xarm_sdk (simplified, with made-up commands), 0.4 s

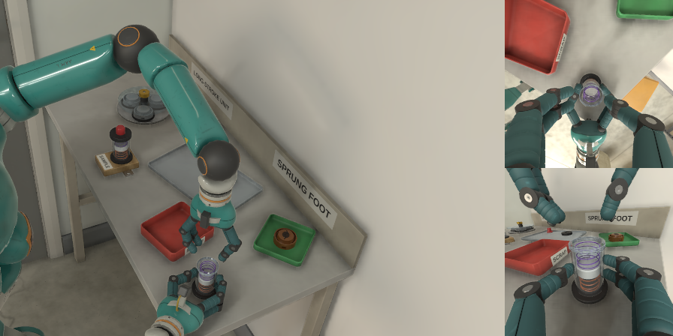R 516 -18 36, 54 83 -14, 84 -54 0, 39, tips 0 -29 145, 12 27 146, -12 27 146. L 520 -3 114, 0 1 -100, 84 -55 0, 43, tips 0 31 146, 12 -30 147, -12 -29 146. Base. Camera 380 -722 942, 21 74 -63, 98 -17 13
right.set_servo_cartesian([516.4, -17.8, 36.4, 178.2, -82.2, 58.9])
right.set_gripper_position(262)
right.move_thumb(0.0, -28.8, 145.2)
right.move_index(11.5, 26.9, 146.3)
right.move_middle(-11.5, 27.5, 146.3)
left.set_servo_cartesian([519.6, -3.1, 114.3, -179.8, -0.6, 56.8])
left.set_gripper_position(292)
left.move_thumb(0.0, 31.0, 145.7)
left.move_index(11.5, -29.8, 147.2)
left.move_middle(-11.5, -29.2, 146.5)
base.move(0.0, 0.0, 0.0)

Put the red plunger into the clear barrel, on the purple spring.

right.set_servo_cartesian([516.5, -17.6, 36.4, 178.1, -82.2, 59.0])
right.set_gripper_position(161)
right.move_thumb(0.0, -19.6, 143.0)
right.move_index(11.5, 20.3, 144.8)
right.move_middle(-11.5, 20.9, 145.1)
left.set_servo_cartesian([525.5, 92.3, 113.2, -179.7, -0.6, 56.9])
left.set_gripper_position(299)
left.move_thumb(0.0, 31.4, 145.7)
left.move_index(11.5, -30.4, 147.1)
left.move_middle(-11.5, -29.5, 146.4)
base.move(-0.1, 0.1, 0.0)
